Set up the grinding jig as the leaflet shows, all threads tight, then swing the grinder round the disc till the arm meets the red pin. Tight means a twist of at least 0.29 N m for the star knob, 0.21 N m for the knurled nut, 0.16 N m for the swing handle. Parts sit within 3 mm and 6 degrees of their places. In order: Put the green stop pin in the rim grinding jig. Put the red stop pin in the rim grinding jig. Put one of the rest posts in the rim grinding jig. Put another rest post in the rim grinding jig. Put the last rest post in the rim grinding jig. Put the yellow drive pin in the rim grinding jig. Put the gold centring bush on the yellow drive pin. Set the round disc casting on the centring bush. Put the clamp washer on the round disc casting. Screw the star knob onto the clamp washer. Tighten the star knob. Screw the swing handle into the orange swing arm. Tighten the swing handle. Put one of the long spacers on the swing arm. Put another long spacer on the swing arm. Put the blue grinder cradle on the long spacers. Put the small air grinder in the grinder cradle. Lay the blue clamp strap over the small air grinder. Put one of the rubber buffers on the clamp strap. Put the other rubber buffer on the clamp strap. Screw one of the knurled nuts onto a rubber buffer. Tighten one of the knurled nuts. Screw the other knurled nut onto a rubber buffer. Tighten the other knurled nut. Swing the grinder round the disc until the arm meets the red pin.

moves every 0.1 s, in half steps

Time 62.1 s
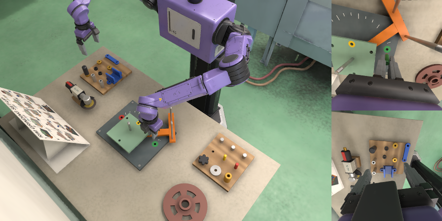C555 R395737516500600500545500589094e415682598 L476762399501600500575500434013e552677415

R500500502 L502546498
hold
hold
hold
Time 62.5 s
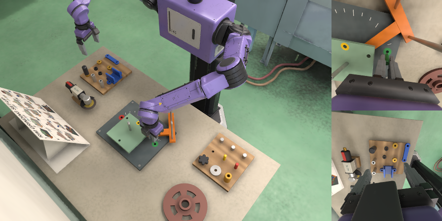C555 R395737516500600500545500589094e415682598 L476768399500600500575500434013e551680414

L502500500
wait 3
L502508500
L504518500
L504526500
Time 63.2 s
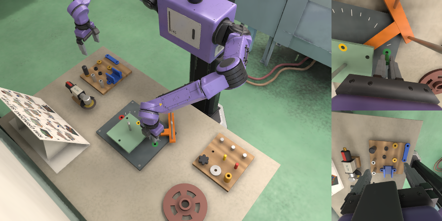C555 R395737516500600500545500589094e415682598 L477770399501600500575500434013e551680414

L502526500
L502522500
L500518500
L500518500500500502500
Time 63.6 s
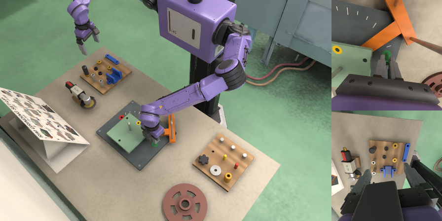C555 R395737516500600500545500589094e415682598 L477773399500600500575500434013e551682414

L500518500e502516496
L502514500
hold
hold
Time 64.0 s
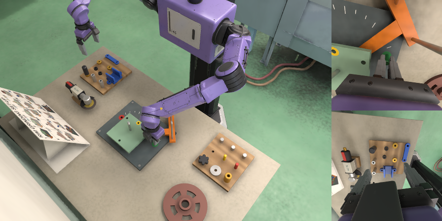C555 R395737516500600500545500589094e415683598 L477776399500600500575500434013e551684413

hold
L500502500500500498515
hold
hold
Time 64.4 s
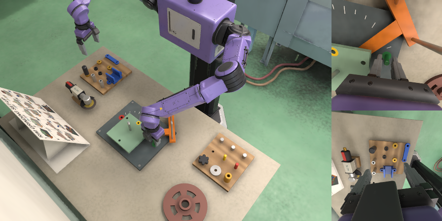C555 R395737516500600500545500589094e415683598 L477776399500600500575500434028e551684414

hold
L500486500
L500464500
L504430500
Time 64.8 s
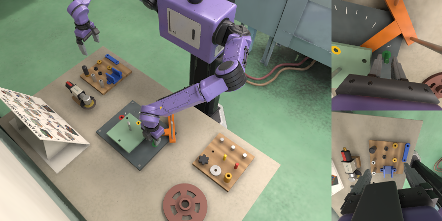C555 R395738516500600500545500589094e415683598 L477773399500600500575500434028e551683414

L508396499e531454507
L523370492
L545356484
L576366475
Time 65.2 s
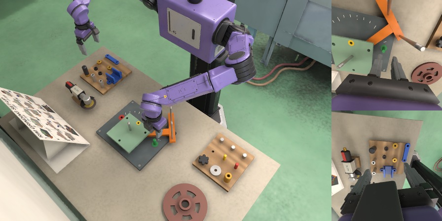C555 R395738516500600500545500589094e415682598 L481752397500600500575500434028e558674415

L607388463e613466509
L634422455e631492507
L650456447e639518507
L657488444
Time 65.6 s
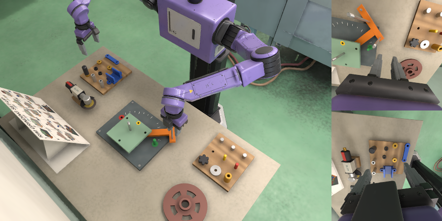C555 R395738516500600500545500589094e415683598 L500739391499600500575500434028e579670417

L659512444
L660532446
L658546446e619586527
L656558447
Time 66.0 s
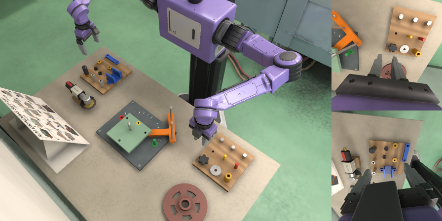C555 R395738516500600500545500589094e415683598 L529743381499600500575501433028e601680420

L652566447
L646574450
L640580454
L625580460
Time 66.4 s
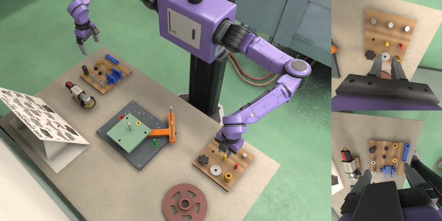C555 R395737516500600500545500589094e415683598 L553755372499600500575501433028e615697426

L601574468
L570558477
L541542486
L520524494
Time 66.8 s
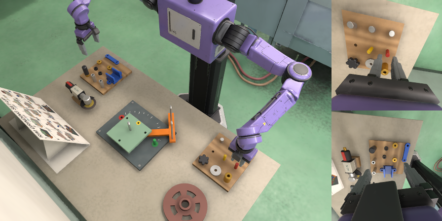C555 R396737516500600500545500589094e415683598 L564765368500600501575500433028e620706431

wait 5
L500500500
hold
hold
L500518500
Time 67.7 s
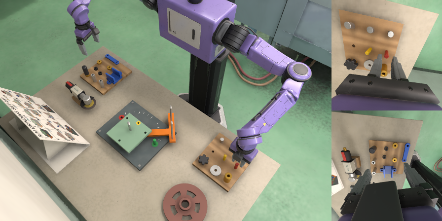C555 R395737516500600500545500589094e415683598 L565766368500600500575500434028e620706431

L498536498
L498552500
L500554500
L500538500
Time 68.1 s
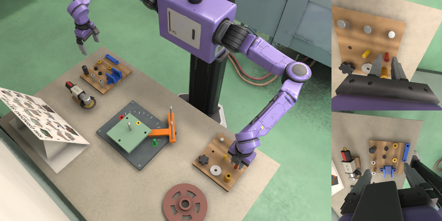C555 R395737516500600500545500589094e415683598 L565773368501600501575500434028e619705430

hold
hold
hold
L500500500500500500472
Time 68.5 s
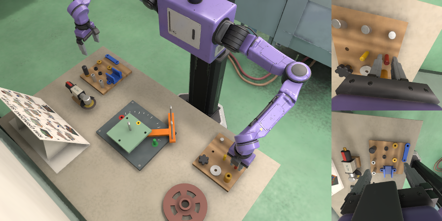C555 R395737516500600500545500589094e415683598 L565775368500600500575500434028e619705430

hold
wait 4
L500498500
L500488500
L500474500
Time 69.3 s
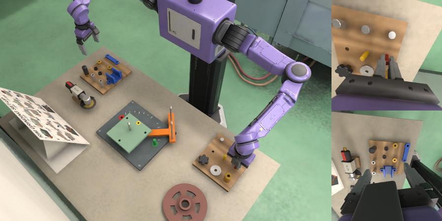C555 R395737516500600500545500589094e415683598 L565775368500600500575500434013e619705430

L500456502
L496442502
L489418507
L477394512
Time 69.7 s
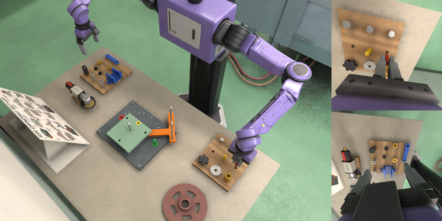C555 R396737516500600500545500589094e415683598 L564766368500600500575500434013e620706431

L454376523
L433370535
L410376547
L393390555
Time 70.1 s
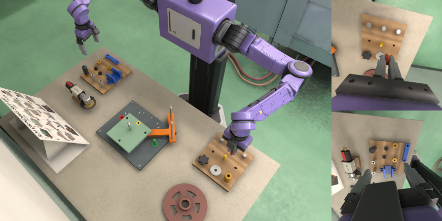C555 R396737516500600500545500589094e415683598 L555745373500600500575500434013e617700428

L380408564
L370422569
L364438573
L359450574
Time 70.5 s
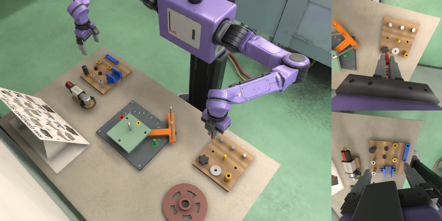C555 R396737516500600500545500589094e415683598 L534731384501600500575499434013e608684423

L357464576e406416479
L353474577e396426482
L353484579
L351494579
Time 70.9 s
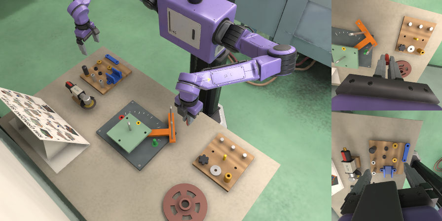C555 R395737516500600500545500589094e415683598 L510726396502600500575499434013e590670420

L351502579500500504500e373452498
L351510581e369466501
L353518579e366478507
L353526579e363488513
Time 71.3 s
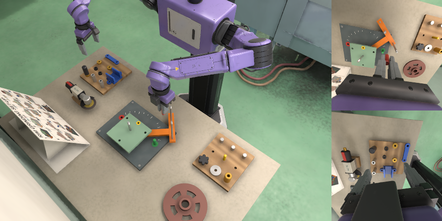C555 R395737516500600500545500589094e415682598 L486726410501600500575499434013e568663420

L355538576e359502520
L357546576e360514526
L361558574e362528531
L364568573e365540539
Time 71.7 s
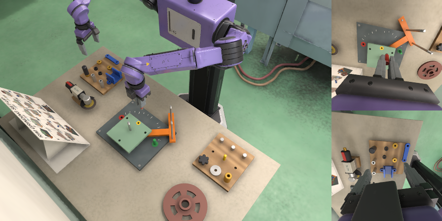C555 R395737516500600500545500589094e415682598 L465732420501600500575499434013e544664424

L374584569e372554543
L382598564e380566546
L399612554e394578543
L416622544
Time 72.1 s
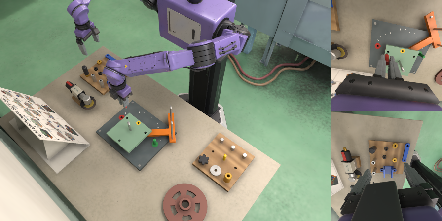C555 R395737516500600500545500589094e415683598 L444746432501600500575499434013e523674432

L445614532
L468594519
L487564507
L494540503
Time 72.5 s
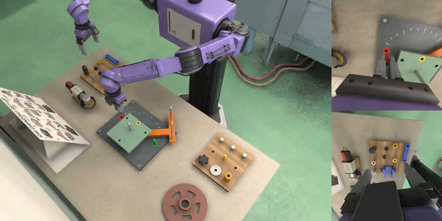C555 R395738516500600500545500589094e415683598 L435764437501600500575500434013e515685436

L498520500
hold
hold
hold
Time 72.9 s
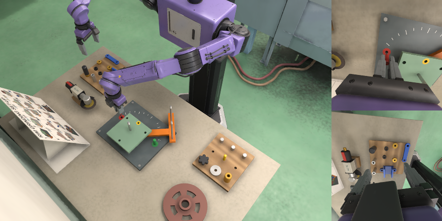C555 R395737516500600500545500589094e415683598 L434768437500600500575500434013e514686436

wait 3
L500510500
L500518500
L500526500
L500526500
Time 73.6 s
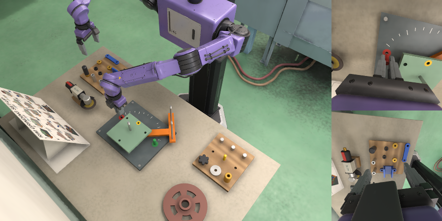C555 R395737516500600500545500589094e415683598 L434771437500600500575500434013e514687436

L500522500
L502518500
L502518500e498516496
L502520500
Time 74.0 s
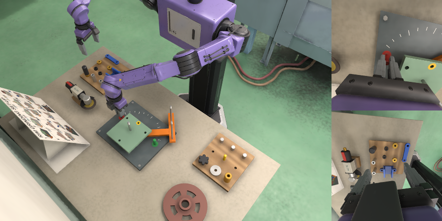C555 R395737516500600500545500589094e415683598 L434774437500600500575500434013e513689437

L500516500
hold
hold
hold
L500502502500500500519
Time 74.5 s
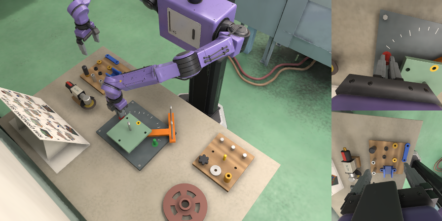C555 R395737516500600500545500589094e415683598 L434776437500600500575500434013e513691436

hold
hold
hold
L502488500
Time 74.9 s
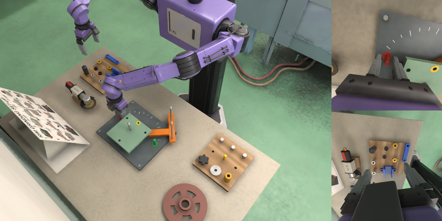C555 R395738516500600500545500589094e415683598 L434776437500600500575500434032e513691436

L502466498
L506434497
L512400495
L531378491e544424480
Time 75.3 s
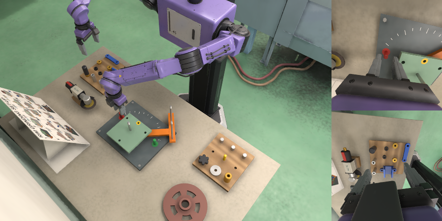C555 R395738516500600500545500589094e415683598 L435765437500600500575500434032e515685436

L559368482e571416465
L588376473
L613392465
L631412459
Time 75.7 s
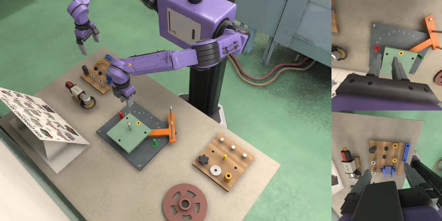C555 R395738516500600500545500589094e415683598 L447746433499600499575500434032e529670429

L642430456e640444456
L650448453e649464459
L654462453e653480465
L658476450e656494473
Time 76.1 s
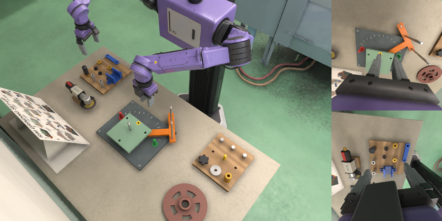C555 R395738516500600500545500589094e415683598 L474735424499600499575501434032e554662422

L660486452e657510481
L660498452e660526488
L660508452e659544499
L660518452e655564507
